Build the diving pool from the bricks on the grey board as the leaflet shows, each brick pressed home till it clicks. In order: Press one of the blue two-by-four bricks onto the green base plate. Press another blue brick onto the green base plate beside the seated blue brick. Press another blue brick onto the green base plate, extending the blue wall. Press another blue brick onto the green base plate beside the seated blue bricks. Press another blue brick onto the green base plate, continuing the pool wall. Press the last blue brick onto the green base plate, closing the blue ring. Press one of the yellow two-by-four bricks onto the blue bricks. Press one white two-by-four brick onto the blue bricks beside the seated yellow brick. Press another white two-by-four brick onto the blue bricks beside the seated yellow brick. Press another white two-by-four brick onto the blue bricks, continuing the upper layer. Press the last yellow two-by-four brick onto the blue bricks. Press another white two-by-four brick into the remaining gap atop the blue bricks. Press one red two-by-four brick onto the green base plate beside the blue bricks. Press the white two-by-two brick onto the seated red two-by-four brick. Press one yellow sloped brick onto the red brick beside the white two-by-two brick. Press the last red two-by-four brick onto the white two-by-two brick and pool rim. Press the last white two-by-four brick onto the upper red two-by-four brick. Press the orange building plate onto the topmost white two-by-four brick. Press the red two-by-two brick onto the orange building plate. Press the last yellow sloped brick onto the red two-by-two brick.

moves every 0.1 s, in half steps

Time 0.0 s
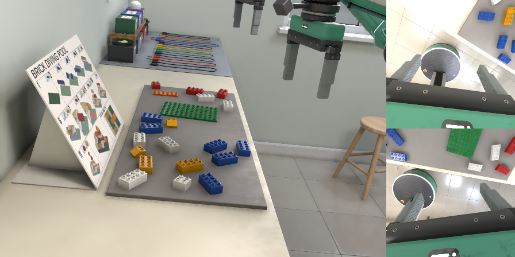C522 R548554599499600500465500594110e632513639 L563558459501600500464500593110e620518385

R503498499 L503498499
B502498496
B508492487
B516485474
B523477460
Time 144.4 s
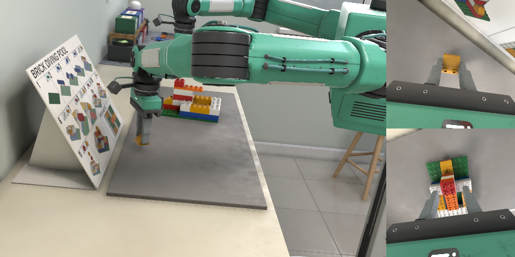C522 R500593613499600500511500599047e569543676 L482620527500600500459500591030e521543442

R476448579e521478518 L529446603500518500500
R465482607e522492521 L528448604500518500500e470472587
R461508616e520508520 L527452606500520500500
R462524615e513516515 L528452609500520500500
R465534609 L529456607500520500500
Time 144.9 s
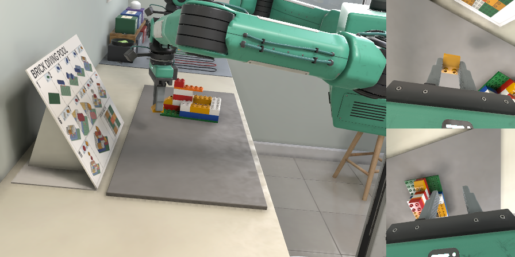C522 R491593641500600499511501599047e574541682 L489607556500600500476500597030e513536464

R470534596 L529456607500520500500
R478530569 L529458607502520501500
R488518541 L529460607502518501500
R495506515 L529462607502520501500
L530466610500520500500
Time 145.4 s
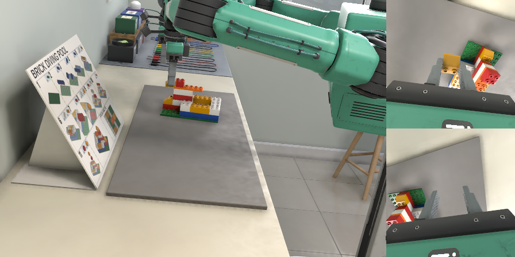C522 R486598655499600499511501599047e576545683 L497597586500600500495500600030e511532490

L530470610500520500500e513494613
L527478606502520501500e519494605
L525492592502518501500
L520508568502512501500
R502498496 L510524533502506501500
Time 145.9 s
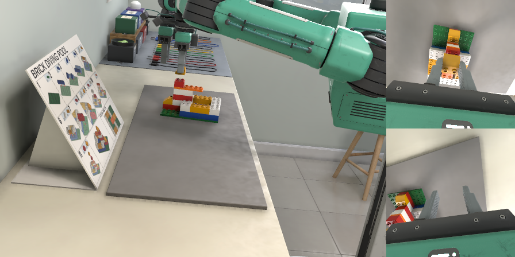C522 R486599655499600500511500599047e576545683 L503595610501600500509500600030e516532516

L503526508
L499514497
L502502496
hold
hold
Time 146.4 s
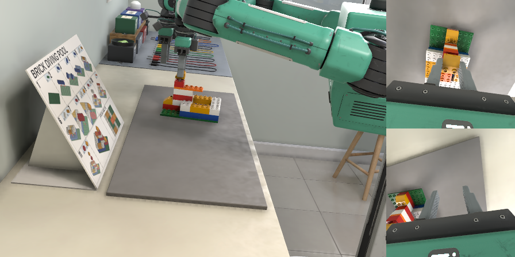C522 R486598655499600500511500599047e576545683 L503598611500600500510500600030e516534517

hold
hold
hold
L502498496
R502496496 L501498494
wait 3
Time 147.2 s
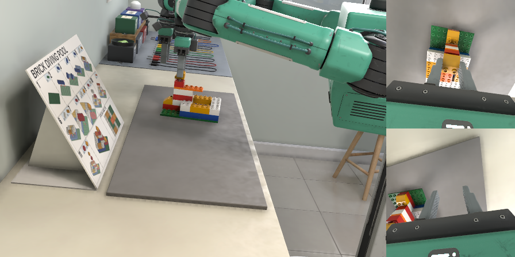C522 R486598655499600500511500599047e576545683 L503598610501600500510500600030e516534517

L501506498
L501512498
L504508495
L507502494
L503500497
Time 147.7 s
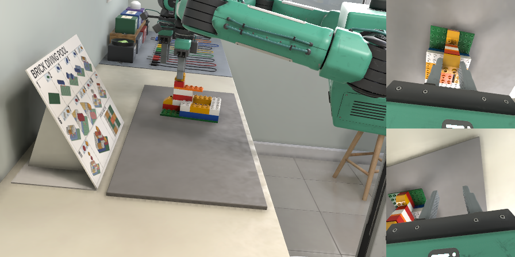C522 R486598655499600500511500599047e576545683 L503600610500600501510499600030e515535516

R502498496 L501502503
L500508500
L501516498
L502526496
L502528496500500500500
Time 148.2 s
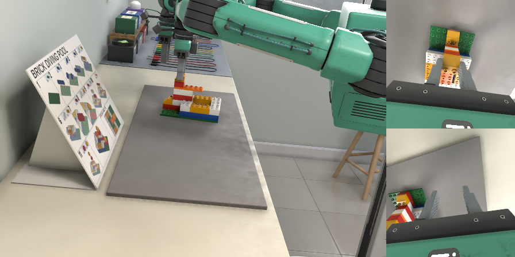C522 R486598655499600500511500599047e575545683 L503601610500600501510499600030e515535517

L502518496
L503504497
L503502497
hold
hold
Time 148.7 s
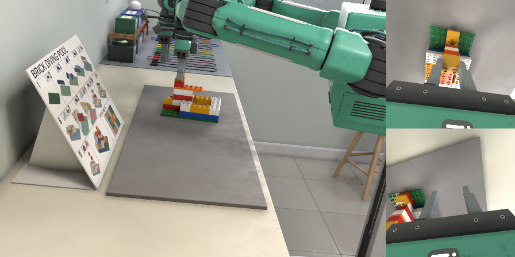C522 R486599655499600500511500599047e575545683 L503601610500600500510500600030e515535517

hold
L502498496500500500500
hold
hold
hold
L502498496500500500516
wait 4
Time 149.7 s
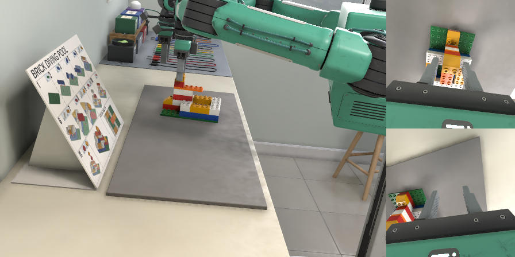C522 R486598655499600500511500599047e575545683 L503601610500600500510500600046e515535517

L503498499
L503496499
L503484499
L502466496
L504436491
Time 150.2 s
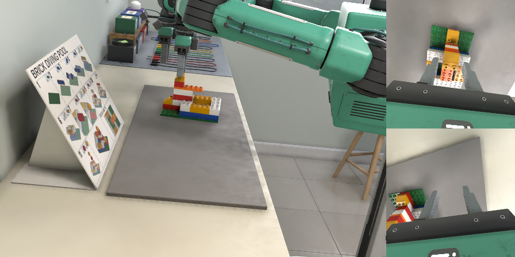C522 R486598655499600500511500599047e575545683 L503596610500600500510500600046e516533517

L511412481
L523416453
L537440422
L544474401
L546502398
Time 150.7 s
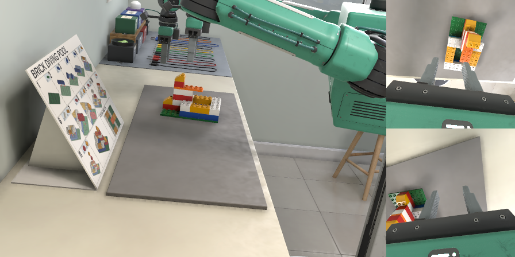C522 R486598655499600500511500599047e575545683 L511581592499600501510499600046e514523501

L539514417
L527514444
L515510472e499500478
hold
L503500497
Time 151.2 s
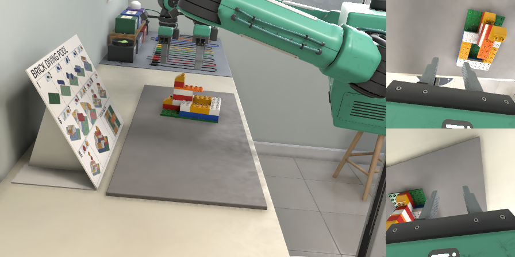C522 R486598655499600500511500599047e575545683 L516583583500600500510500600046e513523488

hold
hold
hold
hold
hold
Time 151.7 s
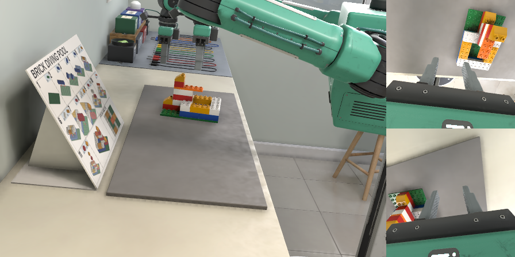C522 R486598655499600500511500599047e575545683 L516583583500600500510500600046e513523489

hold
hold
hold
hold
hold
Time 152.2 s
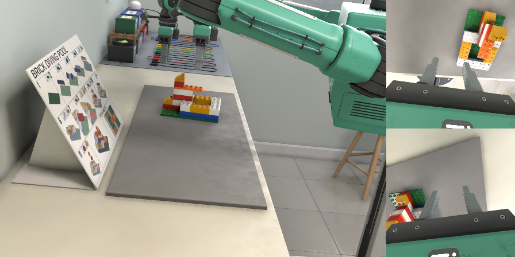C522 R486598655499600500511500599047e575545683 L516583583500600500510500600046e513523489

done
